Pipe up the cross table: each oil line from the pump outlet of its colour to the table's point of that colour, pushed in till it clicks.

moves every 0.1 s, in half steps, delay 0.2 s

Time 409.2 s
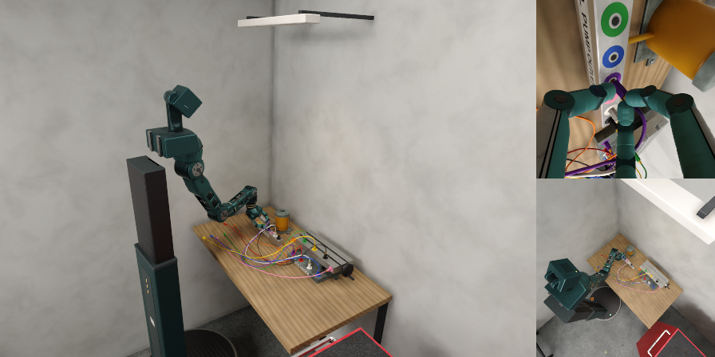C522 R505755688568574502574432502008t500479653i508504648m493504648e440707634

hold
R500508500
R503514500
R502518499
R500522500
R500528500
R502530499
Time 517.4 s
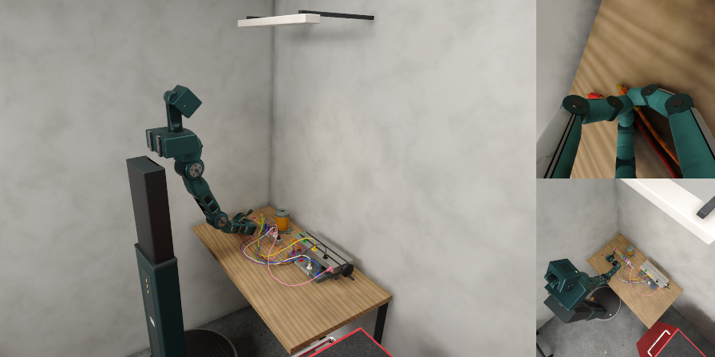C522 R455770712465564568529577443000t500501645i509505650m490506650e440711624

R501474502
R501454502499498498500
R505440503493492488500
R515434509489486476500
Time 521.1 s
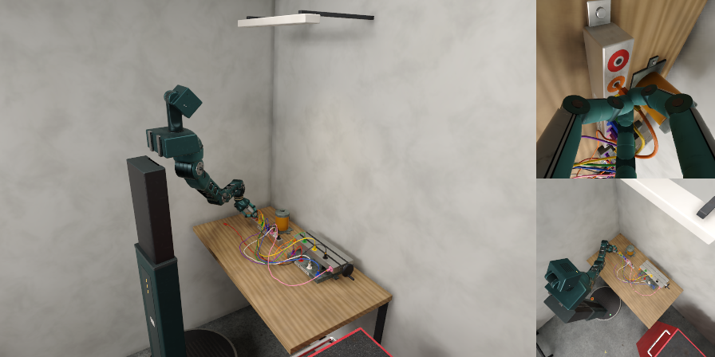C522 R486757718570572502572430502000t500501644i509505650m490506650e436694656

R500512500t500520483
R500518500
R502520499
R499516498
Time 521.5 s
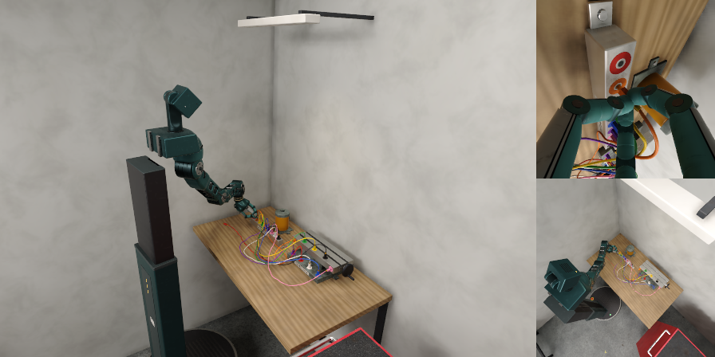C522 R486758718570571502571430502000t500501644i509505650m490506650e436694657

hold
hold
R500510497i460477457
R500504497t500511491i468482471m531482472
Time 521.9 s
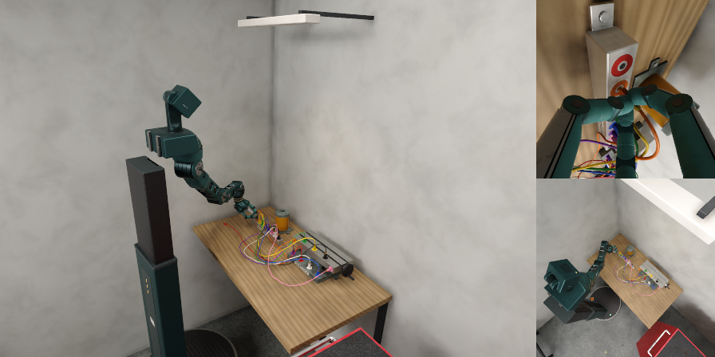C522 R486759719571571502571429502000t500501644i509505650m490506650e436694657

Rt500493502i489494492m511494492
Rt500479507i507504501m493504501
Rt500479507i510506502m490506502
R502500499t500485506i511507503m489506503
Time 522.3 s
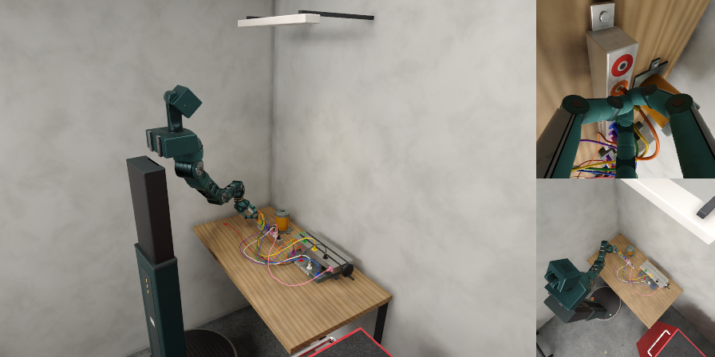C522 R486759719570571502571430502000t500497645i509505650m490506650e436694657

R503492500m493504502
R500488500t500494503i502501501m498501501
R500486500m501500500
R503484500t500498500
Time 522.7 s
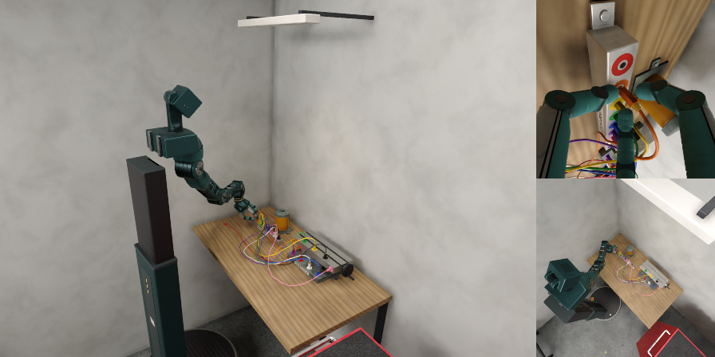C522 R486758718570572502572430502027t500480652i520512653m480512652e436694656

Rt500500499
Rt500501499
Rt500501500
Ri499500500
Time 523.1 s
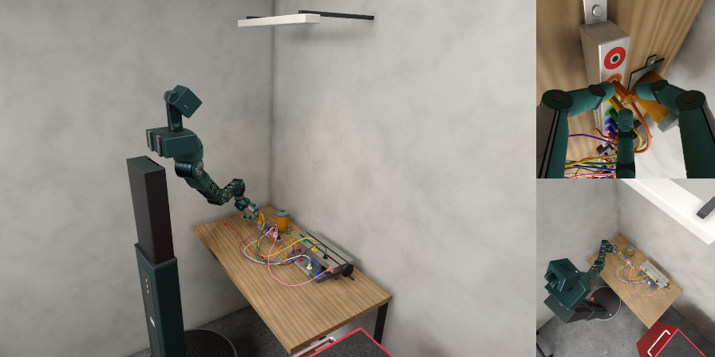C522 R486756718570572502572430502028t500478652i519511653m481511652e436694656

Ri491495500m509495500
Ri478487487m521488488
Ri478487486m522487486
Ri479488484m521488484
Ri480488484m520488484
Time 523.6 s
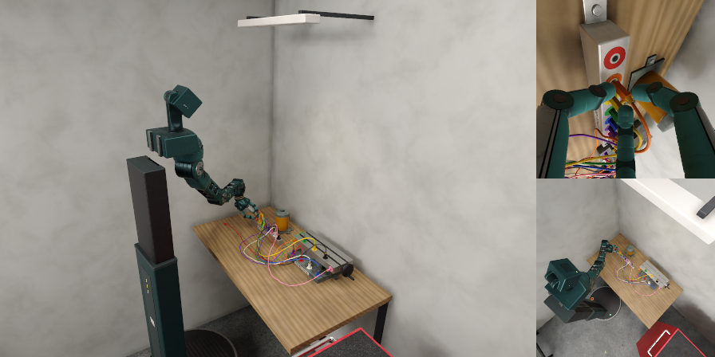C522 R486756718570572502572430502010t500478653i508505649m492505649e436694656

Rm520488484
Rm520489483
hold
hold
hold
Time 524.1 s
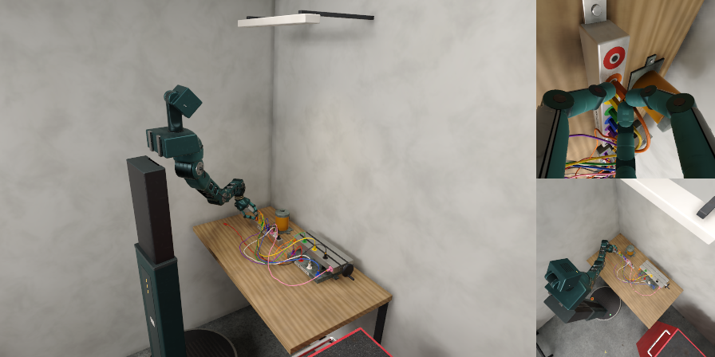C522 R486756718570572502572430502010t500478653i508505648m492504647e436694656

R499506498
R499512498
R499518498
R499522498
R500528500
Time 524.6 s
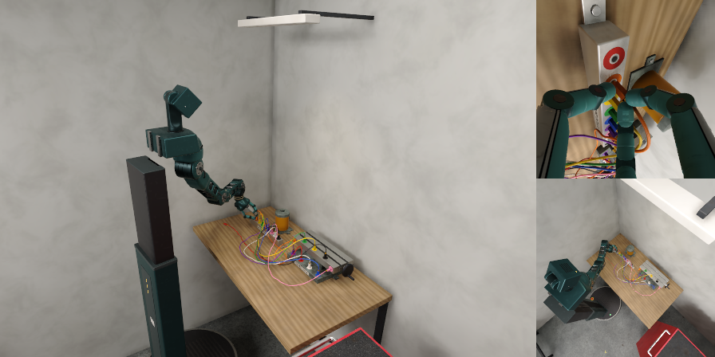C522 R486756718570571502571430502010t500478653i508505648m492504647e436694656

R500530500498500504500
R502524499
hold
hold
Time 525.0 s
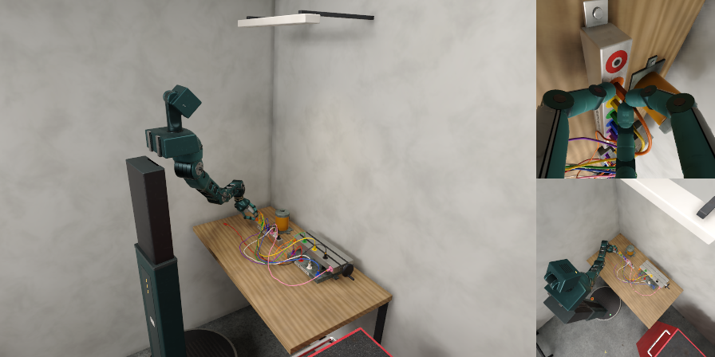C522 R487757719571571502571429501010t500478653i508505648m492505646e436693657

R499508498t500502500i511506505m489506507
R499496498i513508506m487508508
R502494499i514508506m485509508
Ri507504503m494504503
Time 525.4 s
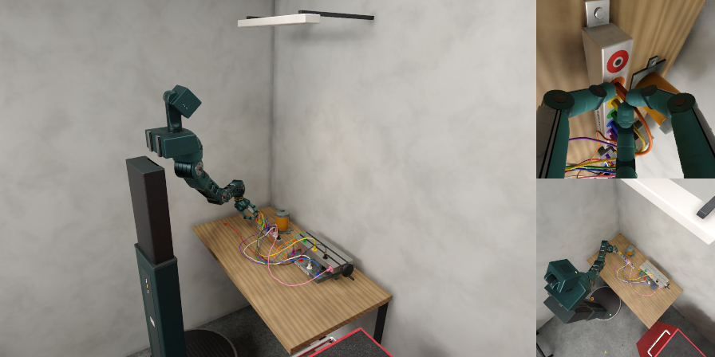C522 R486757718570572502572430502018t500480653i514508651m486508651e436694656

Ri500500499m501499499
R496492498i497498498
R482476499
R464456500500500503500
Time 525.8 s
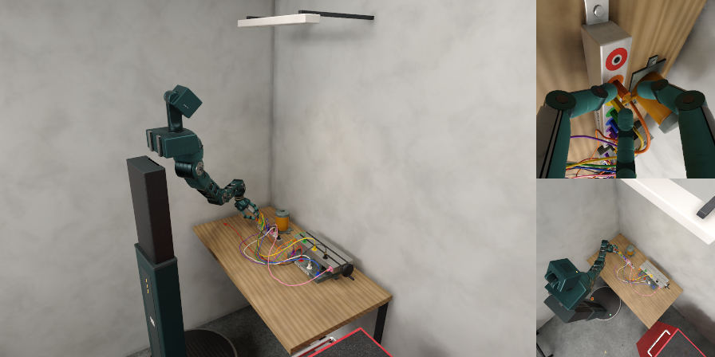C522 R486756718569572502572431502026t500480653i519511653m481511653e436694656

R446442496504504512500m501499500
R438438492507508522500
R445458487509510534500
R457482488512512541500
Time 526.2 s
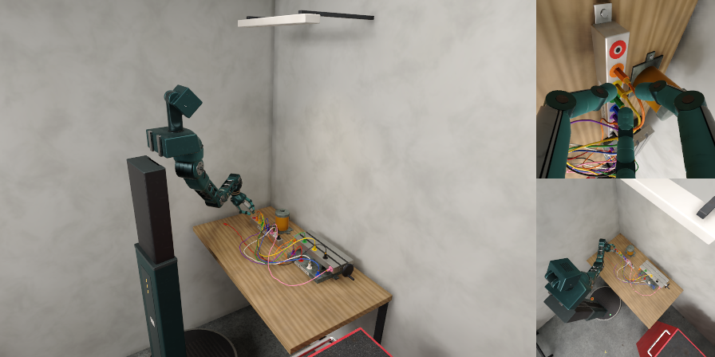C522 R476745717563578503578437498024t500480653i518510652m482510653e433698653

R468498485513514546500
R471504482513516546500
R471506482513514546500
R470506481513514546500
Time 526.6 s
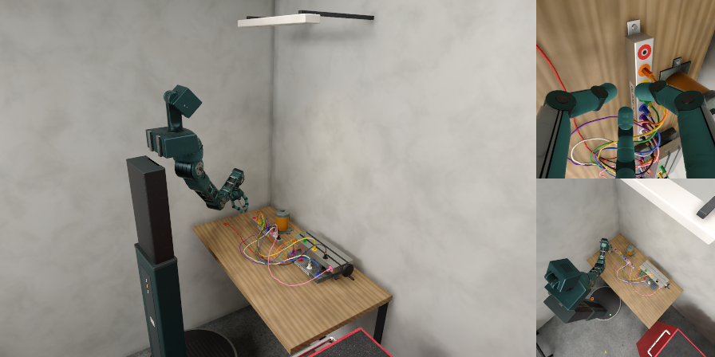C522 R467743714536593506593465486024t500480653i518510652m483510653e437700650

R471508479513514546500
R473508478513514546500
R473510478514512547500
R473510478516512546500
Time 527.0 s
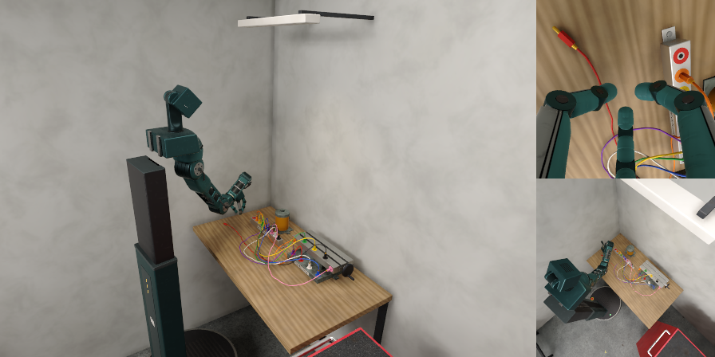C522 R459745710504599513597499474023t500480653i518510652m483510653e441702643

R472510477514514545500
R470510478513514546500
R467512477513514546500
R467516477514514545500
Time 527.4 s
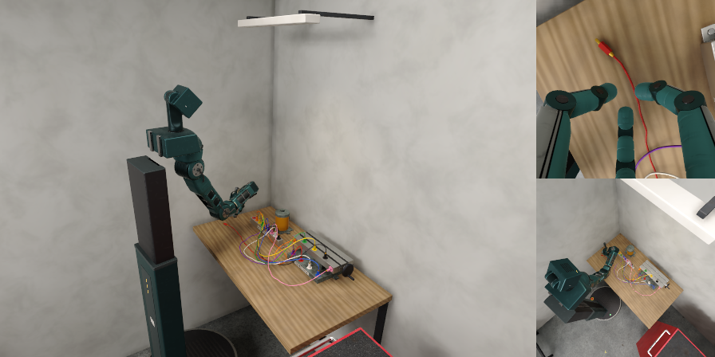C522 R453747706473593524588534467023t500480653i518510652m483510653e443706635

R466518476513514543500
R463522478513514543500
R456538483513514543500
R453552489511514540500
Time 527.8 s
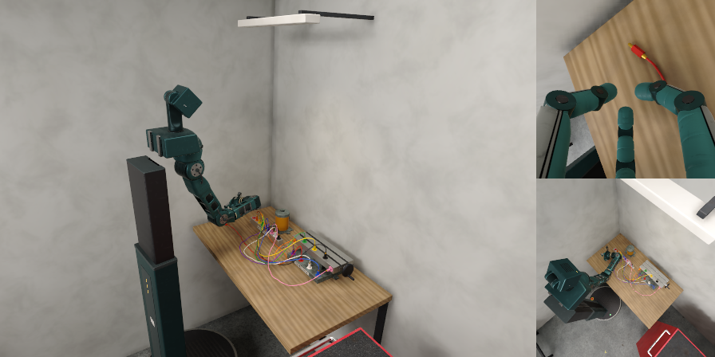C522 R444750701448577537568563463023t500480653i518510652m483510653e441710626

R462554497507508525500
R477544506
R491524507500500500500
R497508502
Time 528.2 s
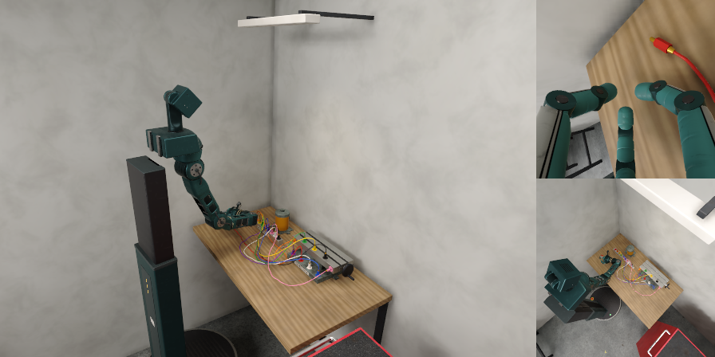C522 R436760700437564544552577463023t500480653i518510652m483510653e439711625

hold
R499500498500500500500
hold
B501500500
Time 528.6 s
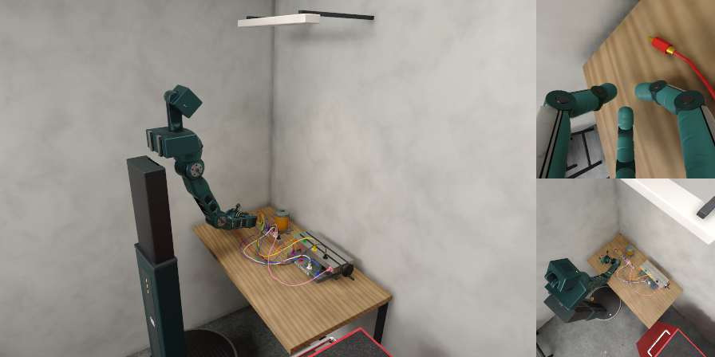C522 R436761701437564544552577463023t500480653i518510652m483510653e439711625

B510500500
B524500500
B535500500
B535500501
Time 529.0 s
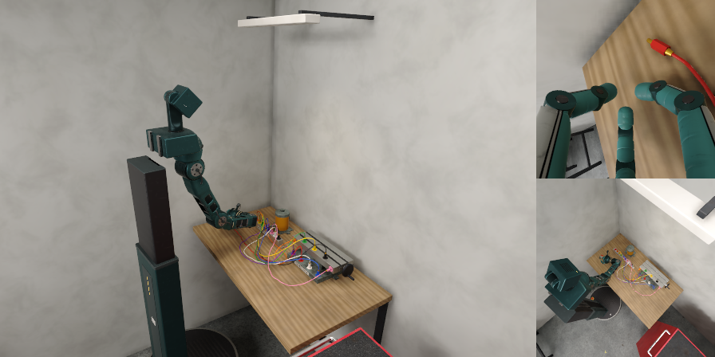C522 R438761703438564545553577463023t500480653i518510652m483510653e443711628

B525500501
hold
hold
hold
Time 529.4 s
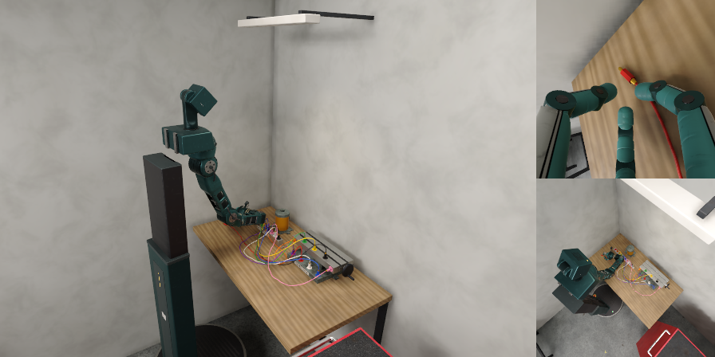C522 R449762712437564544552577463023t500480653i518510652m483510653e451711635

hold
hold
hold
hold
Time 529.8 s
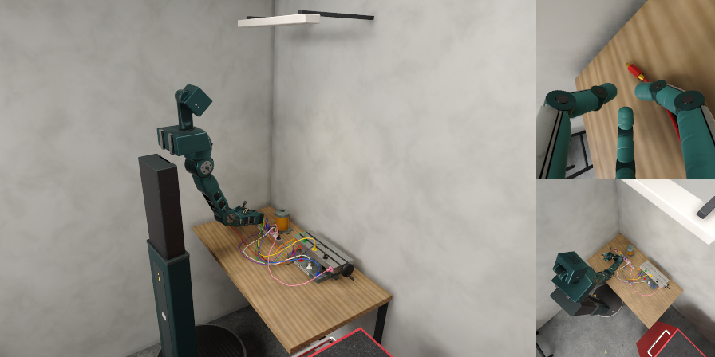C522 R446761710437564544553577463023t500480653i518510652m483510653e451711634

hold
hold
R487502510500498500500
R480510526500496500500
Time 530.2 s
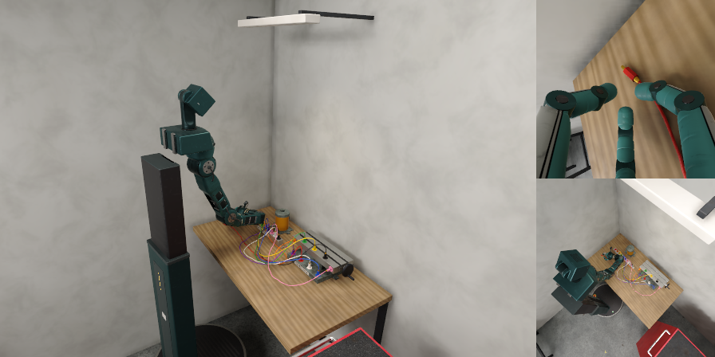C522 R447761710437564544552577463023t500480653i518510652m483510653e451711635

R476516531500494500500
R477520528500494500500
R478524520500494500500
R481526515502496499500
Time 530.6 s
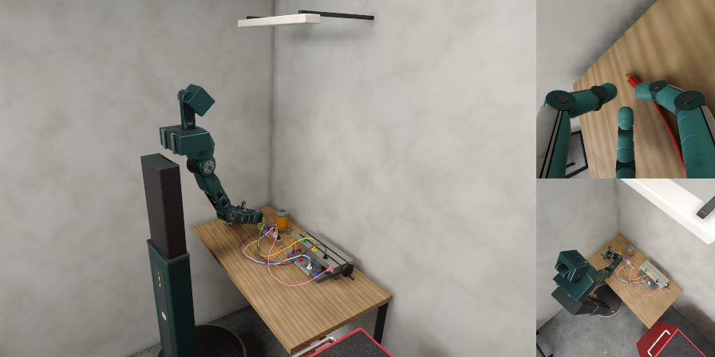C522 R442764716435564542554577465023t500480653i518510652m483510653e452709641

R490522510
R498516504
R501510502
hold
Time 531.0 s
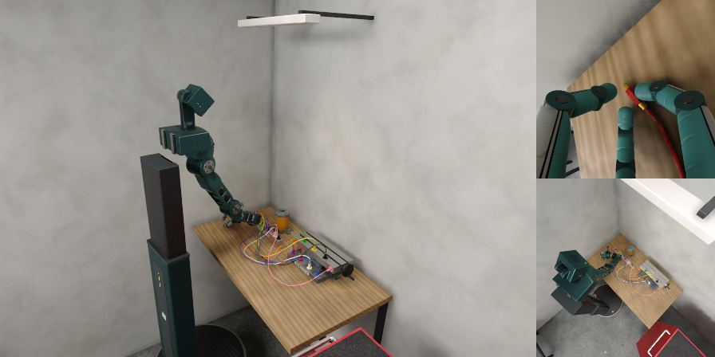C522 R439769718435564541555577467023t500480653i518510652m483510653e455704647

hold
R499500498
hold
hold
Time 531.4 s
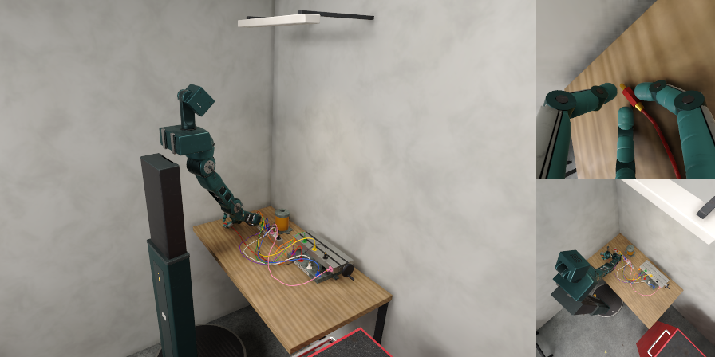C522 R439769718435564541555577467023t500480653i518510652m483510653e456704648

R500504500t500503500i498499500m503498500
R500508500t500505500i496498500m505497500
R500508500t500505500
Rt500505500i497498501m504497500
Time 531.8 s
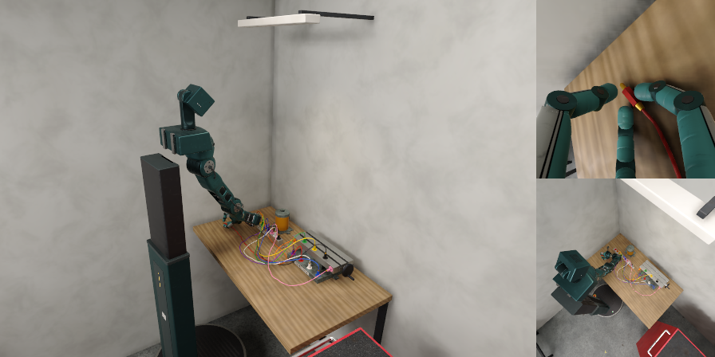C522 R439770718435564541555577467018t500483653i516509652m486508653e457703649

R499506498t500505500i500500501m504498500
Rt500509495i490494494m512493493
Rt500521486i474485480m527484478
R499504498t500529477i463478464m538478461
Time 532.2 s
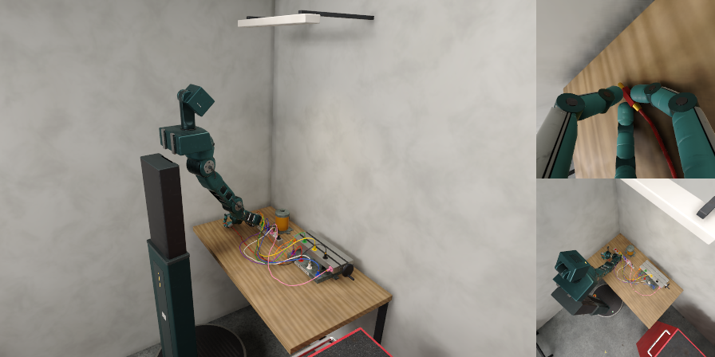C522 R440770718435564541555577467008t500490652i513507652m489506653e458702650

Rt500525479i461478460m539478458
R499502498i462478460m539477457
hold
hold
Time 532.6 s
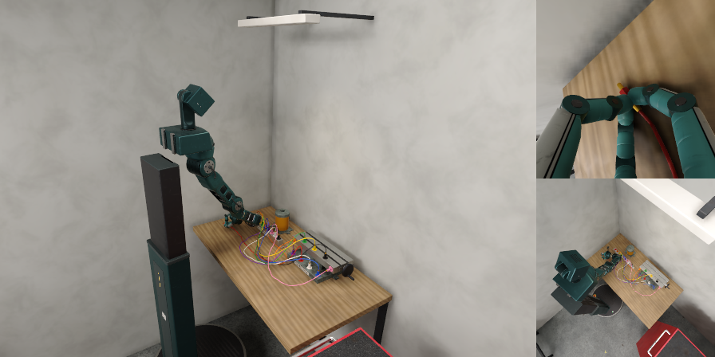C522 R440770718435564541555577467000t500500645i510506650m491505650e458702650

R499498498
R499492498t500520483
R500484500
R500476500499498498500
